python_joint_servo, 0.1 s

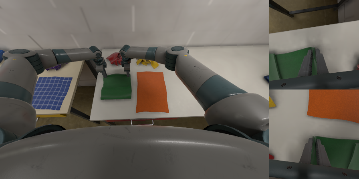R joints 70 0 -99 58 77 -72 -30, 654 60 836, 0 0 -100, -100 -4 0, 13. L joints 72 37 -101 81 78 -66 -40, 642 272 835, 0 0 -100, 100 4 0, 13. Torso joints 841. Base. Head 0 62. Camera 119 1 1547, 47 0 -88, 0 -100 0
right.servo_j([1.222, -0.003, -1.723, 1.010, 1.341, -1.263, -0.531])
right.gripper.move(0.013)
left.servo_j([1.257, 0.653, -1.770, 1.418, 1.362, -1.156, -0.694])
left.gripper.move(0.013)
torso.move(0.841)
base.move(0.000, 0.000, 0.000)
head.move(0.000, 1.082)

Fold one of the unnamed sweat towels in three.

right.servo_j([1.219, -0.004, -1.726, 1.009, 1.332, -1.256, -0.528])
right.gripper.move(0.006)
left.servo_j([1.253, 0.650, -1.770, 1.408, 1.364, -1.152, -0.702])
left.gripper.move(0.008)
